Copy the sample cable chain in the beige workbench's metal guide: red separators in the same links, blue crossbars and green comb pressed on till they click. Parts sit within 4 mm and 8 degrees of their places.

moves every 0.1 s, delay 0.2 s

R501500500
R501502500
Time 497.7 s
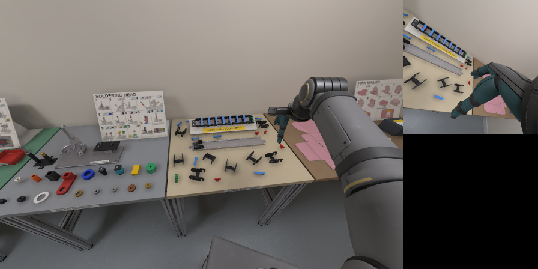C541 R566580347500600500530500595080t513490603i518589604m503590605e545549246 E518541

R501507500e500508500
R501515501e500516500
R501524501e500523500
R501530501e500525499
R501530500e500526499
R501528500e500526499
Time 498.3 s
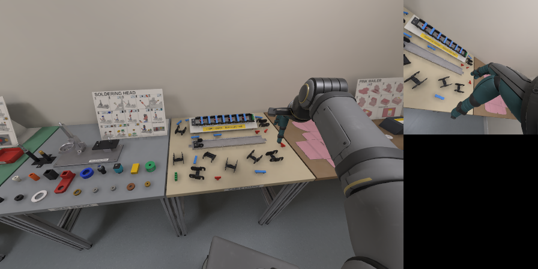C542 R566583345500600500530500595080t513490603i518589604m503590605e545552245 E518541

R501526500e500526500
R500526500e500526500
R500525500e500526500
R501526500e500526500
R501525501e500526501
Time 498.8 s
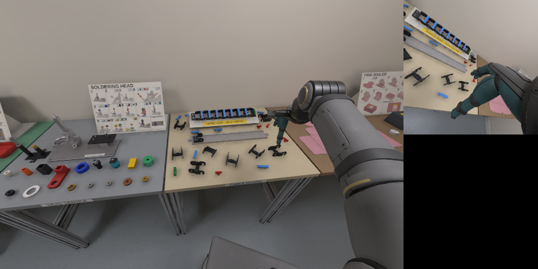C542 R567582346500600500530500595080t513490603i518589604m503590605e546550244 E518541

R501525501e500526501
R501521501e500526501
R501514500e500520501
hold
hold
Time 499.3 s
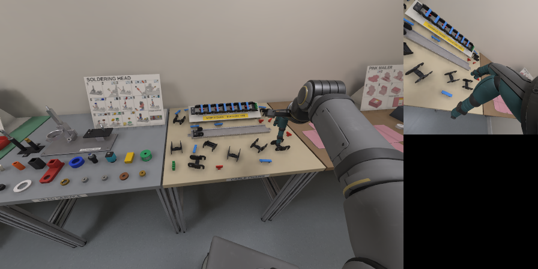C542 R566585341500600500529500596080t513490603i518589604m503590605e545552240 E518541

hold
hold
B503500503
B511499510
B523498520
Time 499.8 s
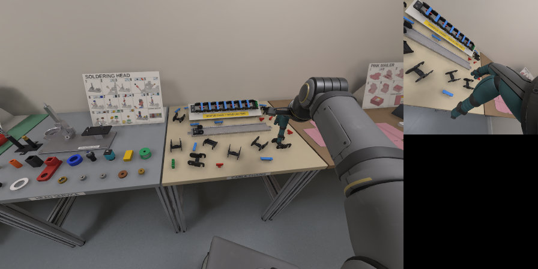C542 R564578345500600500530500595080t513490603i518589604m503590605e542547245 E518541

B536497531
B546496540
B554496548
B560497553
B563497556
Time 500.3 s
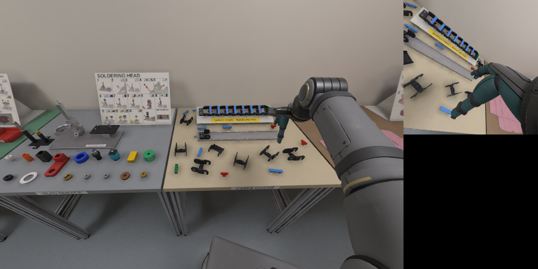C541 R566581347500600500528500596080t513490603i518589604m503590605e547550243 E518541

B564496557
B563496555
B558496551
B551497545
B542497538
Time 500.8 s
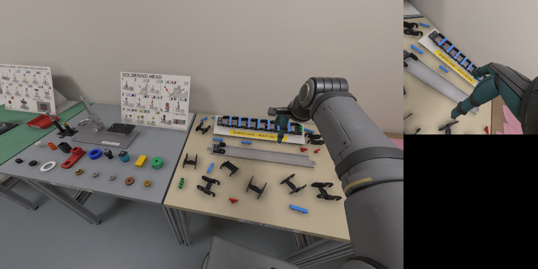C542 R566582350500600500528500596080t513490603i518589604m503590605e545550246 E518541

B532497528
B520498517
B508500507
hold
hold
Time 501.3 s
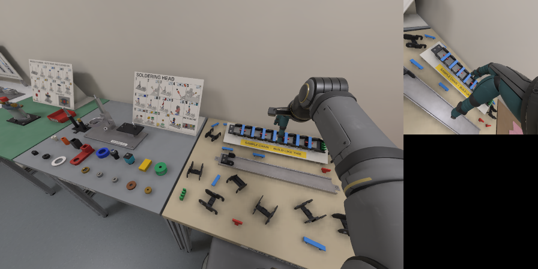C542 R564584345500600500530500595080t513490603i518589604m503590605e543552243 E518541

hold
R501500501
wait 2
E497501
E480505
E449511
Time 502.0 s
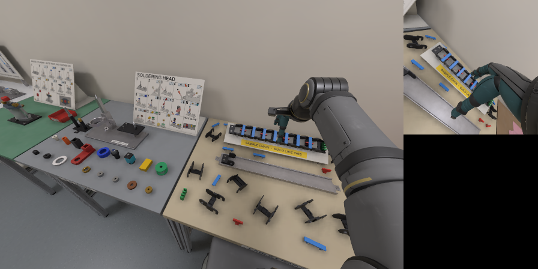C541 R565583345500600500530500595080t513490603i518589604m503590605e543552244 E518541

E415519
E388525
E377528
E382527
E405522
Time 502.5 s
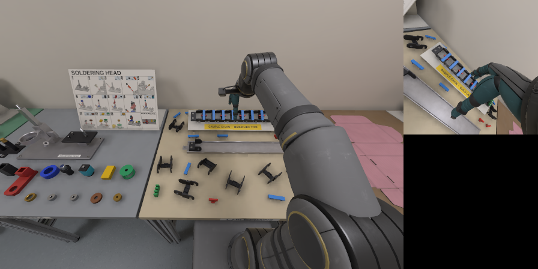C545 R528578361500600500500500600080t513490603i518589604m503590605e537547259 E496546

E439514
hold
hold
hold
hold
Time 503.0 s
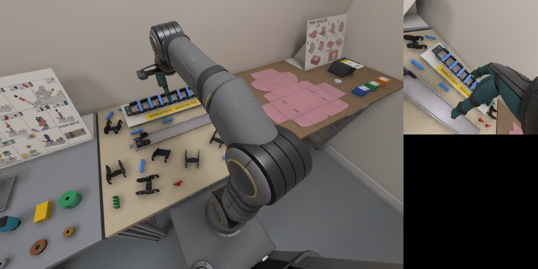C551 R467575359500600500455500589080t513490603i518589604m503590605e522544272 E473552

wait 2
R494504494500494500500t500502501i500498501m500498500
R487509485500487500500t500505501i500495501m500495500
R478516473500478500500
R470521465500471500500t500505500i500495500m500495500
R464526458500464500500t500504500i500496500m500495500
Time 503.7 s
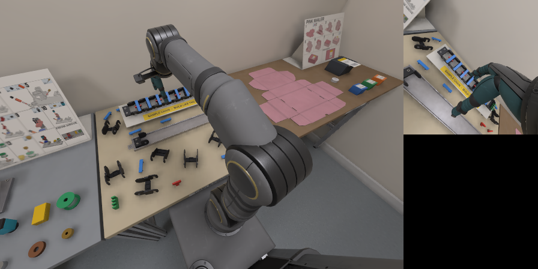C552 R463577358500600500446500584080t513493604i518585605m503587605e523544275 E473552

R460530453499460500500t500508501i500495501m500497500
R459532451499458500500t500502500i500499500
R458534450499458501500m500499500
R457535450499458501500t500498500
R457537449499458501500
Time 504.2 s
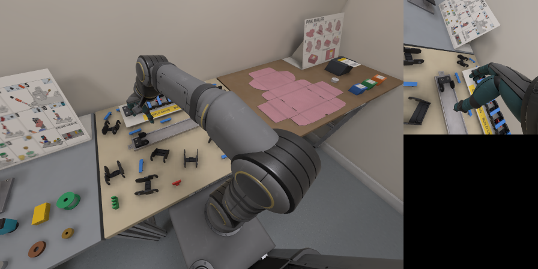C552 R447589339501600501409500543068t513500605i518580606m503582605e525545273 E473552

R457538449499457500500
R458538450499458500500
R461536454499461501500
R466532460499466501500
R473526468499473501500
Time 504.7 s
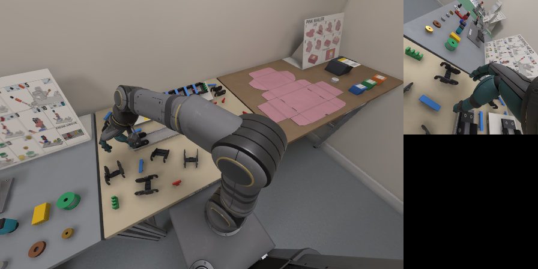C552 R428605317501600500402501481070t513498605i518581605m503581605e518545280 E473552

R481519476500480501500
R489511487500488501500
R495505494
hold
hold
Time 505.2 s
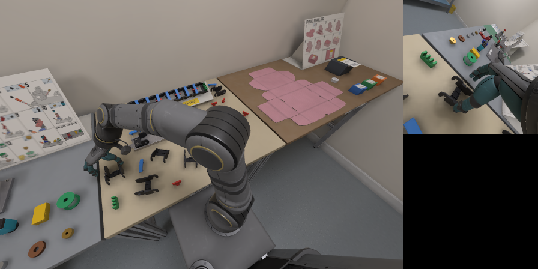C552 R418616305500600500414500449070t513498605i518581605m503581605e507548287 E473552

hold
hold
hold
R501499501
R501499502
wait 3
R501508501
R501517501
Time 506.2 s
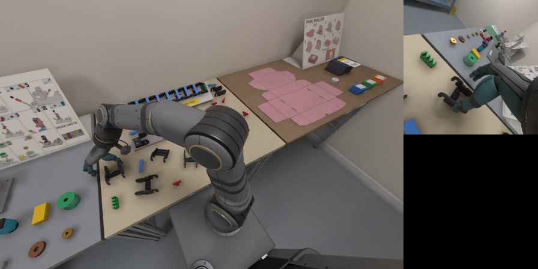C552 R420615305500600500414500449070t513498605i518581605m503581605e508547287 E473552

R501522501500499499500
R501521500t500502500i500497500m500497500
R501516501t500504500i500495500m500495500
R501511501i500495500m500495500
Rt500503500i500495500m500495500
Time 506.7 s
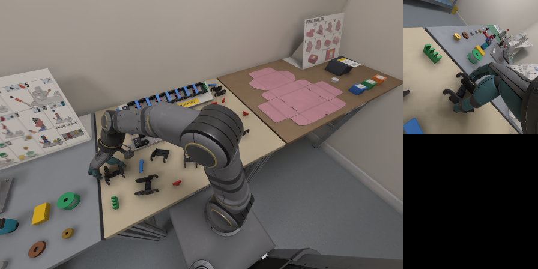C552 R420622305500600500414500448068t513499605i518579605m503580605e507547288 E473552

Rt500503500i500495500m500495500
R500501500t500503500i500495500m500495500
Rt500503500i500495500m500495500
Rt500503500i500495500m500495500
Rt500499500i500499500m500495500
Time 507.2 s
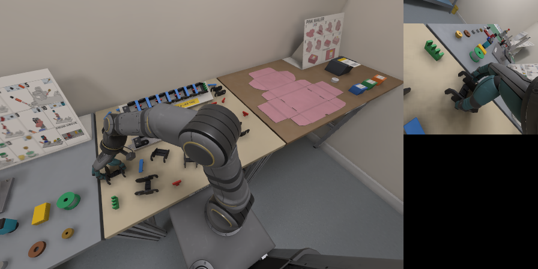C552 R420624305500600500414500448055t513504605i518571605m504572605e506548289 E473552

Rt500503500i500498500m500499500
Rt500510500i500495500m500499500
Rt500517499i500491499m500498499
R501498501m500496499
R501494501t501516499i500489499m500494499
R501489501m500493499
R501487501
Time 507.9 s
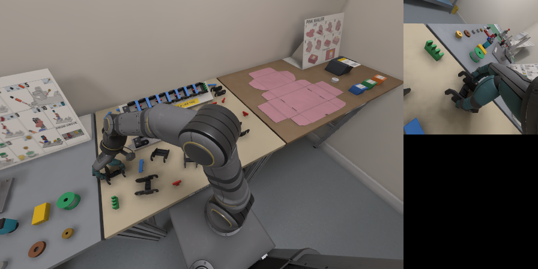C552 R420624305501600500414500448051t512506605i518569605m504570605e506548289 E473552

R501487502500502500500m500494499
R503485506499506501500
R506482512499513501500
R511482520499522501500
R516484527500529502500
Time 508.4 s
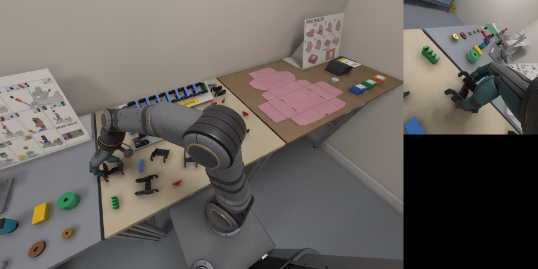C552 R418620306500600500412500452051t513505605i518569605m504570605e505549288 E473552

R519485533500536502500
R520486536500539503500
R521487537500541503500
R521488538500542503500
R521492538501542502500
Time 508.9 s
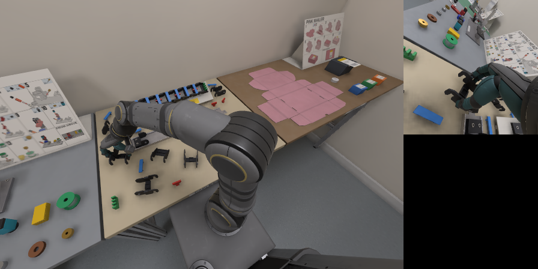C552 R426612319497600500400497498051t513505605i518569605m504570605e516545282 E473552

R521497538501542502500
R521500538502542502500
R520502537502542502500
R519503534502539502500
R516503530502534502500
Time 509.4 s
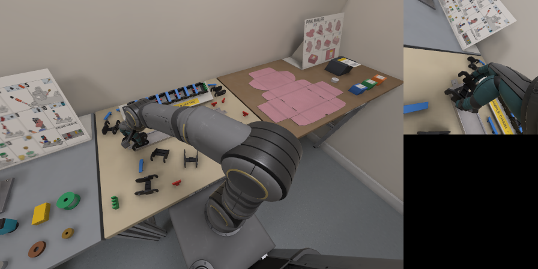C552 R437610335495600503419494558051t513505605i518569605m504570605e523544276 E473552

R513505525502527501500
R509507519502520500500
R506506511502512500500
R503503505
hold
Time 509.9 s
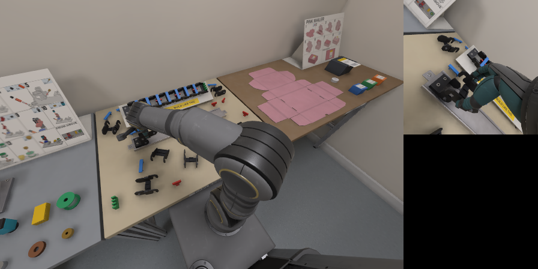C552 R442612346495600508451491587051t513506605i518569605m504570605e520544276 E473552

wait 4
R500500500
hold
hold
hold
R501503501499501500500
R502505501499502500500
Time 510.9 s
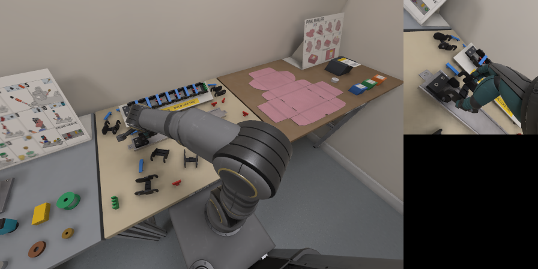C552 R443613347495599509453490588051t513505605i518569605m504570605e520544276 E473552

R502506500
R501504500
R500503501
R500503503499500500500
R499505503497500499500
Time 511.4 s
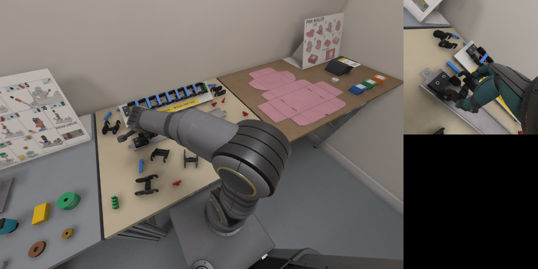C552 R443615347496600509455490589051t513505605i518569605m504570605e519544277 E473552

R499506503495500497500
R499509503493500496500
R500512502493500496500
R500513502495500498500
R500513501t502516499i499489499
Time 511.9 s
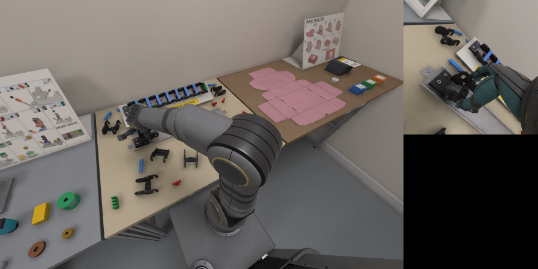C552 R441617347499600502455497589051t513506605i518569605m504570605e516545280 E473552

R500511501499500500500
R501509500
R501506500
R500503501
R500502501
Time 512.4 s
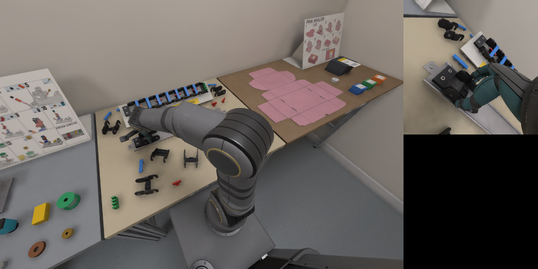C552 R441622347500600499455501589051t514506605i517569605m503569605e515545283 E473552

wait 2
Rt500512499i500492499m500496499
Rt500504500i500497500m500499500
Rt500499500i500501500m500501500
Rt500499500i500502500m500502500
Rt500499500i500502500m500502500
Rt500498500i500502500m500503500
Rt500495500i500506500m500506500
Rt500496500i500506500m500506500
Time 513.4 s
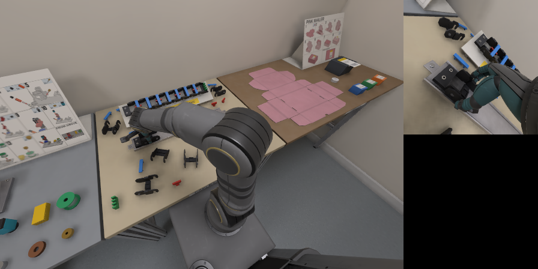C552 R443623348500600499455501589055t514503604i518571605m503571605e516545284 E473552

Rt499499500
hold
R501498500
R501494500t500501500
R500489500
R500487501
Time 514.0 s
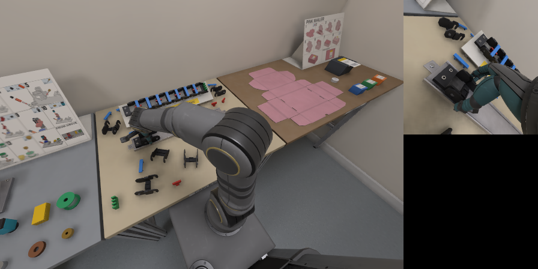C552 R443623348500600499455501589065t513500604i518577605m503577605e516545284 E473552

R500486500500499500500t500498500i500503500m500503500
R502485497500494500500
R502483493500487500500t500498500i500503500
R504487487500478500500
R505492482500471500500
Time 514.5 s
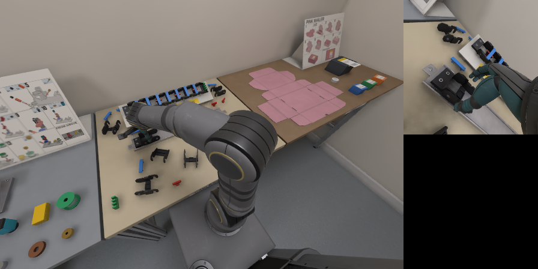C552 R443618347500600499453501588068t513499604i518579605m503580605e517545281 E473552

R506496478500465500500
R506496476500461500500
R506496475500458500500
R506497474500457501500
R505497474499457501500
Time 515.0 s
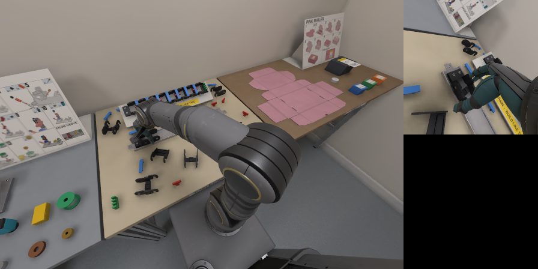C552 R445614339501600500421501561069t513498604i518581605m503580605e522544275 E473552

R506498474499457501500
R506498474499457500500
R506499474499457500500
R506499474499457500500
R507500474500457500500
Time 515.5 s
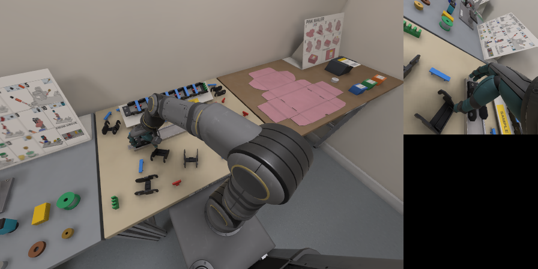C552 R446613327500600500400500501069t513498604i518581605m503580605e524544275 E473552

R507501474500457500500
R507501473499457499500
R507502474499457499500
R507502474499457499500
R506502474499458500500
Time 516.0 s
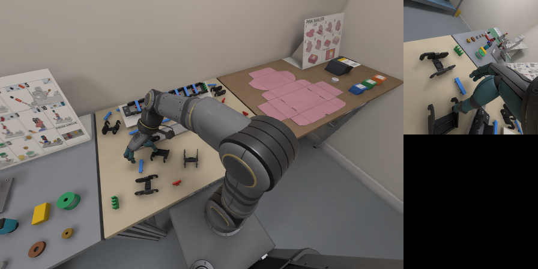C552 R448613316500600501419500441069t513498604i518581605m503580605e520544280 E473552

R506502474500458500500
R506502473500458500500
R507502474500458499500
R506502476499462499500
R505502480499467499500
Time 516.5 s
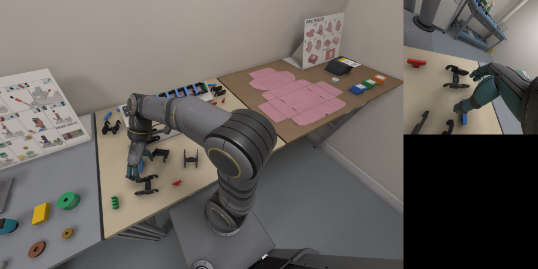C552 R451614304499600500471500404069t513498604i518581605m503580605e515545283 E473552

R504502484499474500500
R503501489500480500500
R502500493500488500500
hold
hold
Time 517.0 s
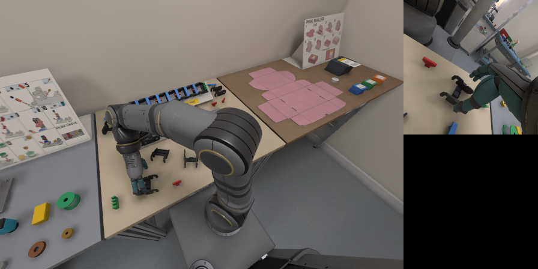C552 R455615295500600500518500402069t513498604i518581605m503580605e512546284 E473552

hold
R501508500
R501517500
R500522500
R500520501t500503500i500497500m500497500
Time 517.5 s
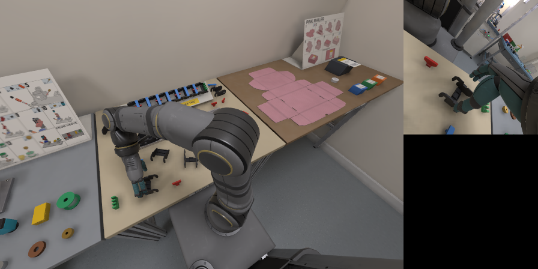C552 R454616294500600500522500403069t513498604i518581605m503580605e510546285 E473552

R500516501t500505500i500495500m500495500
R501511501t500505500i500495500m500495500
R501506501t500505500i500495500m500495500
Rt500505500i500495500m500495500
Rt500505500i500495500m500495500
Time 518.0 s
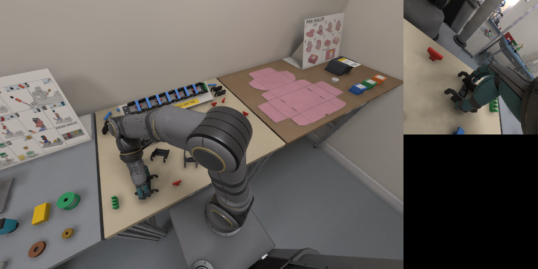C552 R455624294500600500522500402060t513503604i518576605m503576605e510546286 E473552

R500500501t500505500i500495500m500495500
Rt500501500i500499500m500500501
Rt500507500i500496500m500499500
Rt500513500i500493500m500497500
Rt500516499i500491500m500495499
Rm500495499
R501499500t501515498i500489499m500494499
R501495500
R501490500
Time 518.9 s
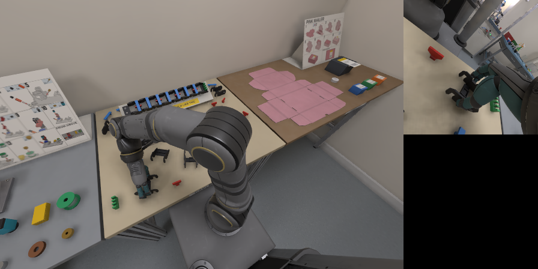C552 R453624294500600500522500403051t513508605i518571606m503572605e508546286 E473552

R500487501
R500487502
R500486505500505500500
R500484510499512500500
R501485516499522500500
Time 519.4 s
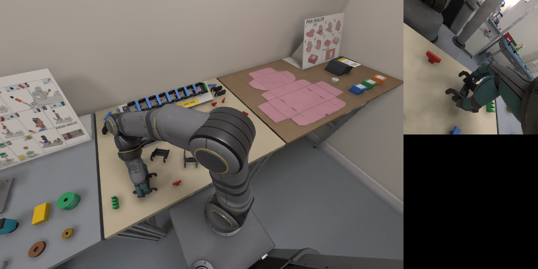C552 R455620294500600500522500402051t513507604i518570605m503571605e511546285 E473552

R501487521499530500500
R501489526499536500500
R501489528498539500500
R500489530498541501500
R500490530498542501500
